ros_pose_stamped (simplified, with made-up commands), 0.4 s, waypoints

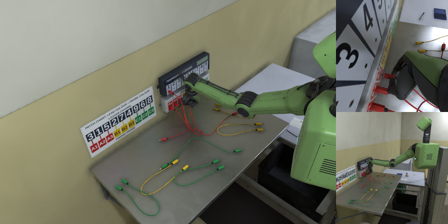R 669 -422 70, 56 19 -81, -42 -77 -48, 1, tips 16 35 106, 18 57 107, 7 46 62, -11 44 55. Base. Camera 200 658 1030, 35 -68 -65, -91 -40 -8
pose: {position: {x: 0.6691, y: -0.4215, z: 0.0696}, orientation: {x: -0.906, y: 0.285, z: -0.251, w: 0.185}}
gripper: {position: 0.0011}
thumb: {thumb_x: 0.0161, thumb_y: 0.0353, thumb_z: 0.1063}
index: {index_x: 0.0185, index_y: 0.0573, index_z: 0.1074}
middle: {middle_x: 0.0068, middle_y: 0.0456, middle_z: 0.0620}
ring: {ring_x: -0.0106, ring_y: 0.0438, ring_z: 0.0555}
base: {forward: 0.0000, left: 0.0000, turn_left: 0.000}

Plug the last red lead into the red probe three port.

pose: {position: {x: 0.6759, y: -0.4238, z: 0.0723}, orientation: {x: -0.905, y: 0.286, z: -0.251, w: 0.190}}
gripper: {position: 0.0000}
thumb: {thumb_x: 0.0223, thumb_y: 0.0582, thumb_z: 0.0918}
index: {index_x: 0.0235, index_y: 0.0372, index_z: 0.0922}
middle: {middle_x: 0.0068, middle_y: 0.0456, middle_z: 0.0621}
ring: {ring_x: -0.0106, ring_y: 0.0438, ring_z: 0.0556}
